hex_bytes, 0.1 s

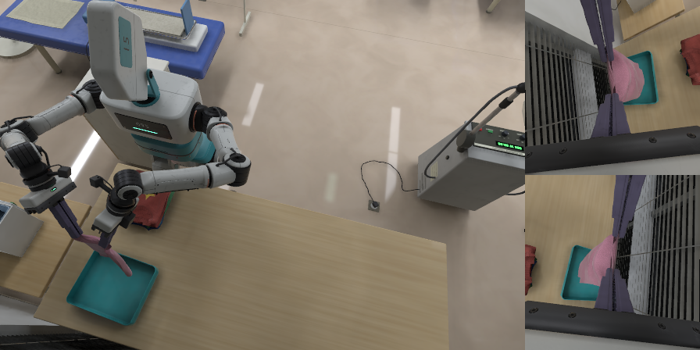R -535 887 254, 25 79 -55, -24 -51 -83, 3. L -442 887 227, -49 80 -35, 23 51 83, 2. Base. Camera 2100, 2 89 46, 100 -2 0

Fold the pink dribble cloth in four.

8477C07AB80A8017F6FFF80784178C7FD7F77F1FFF800800800
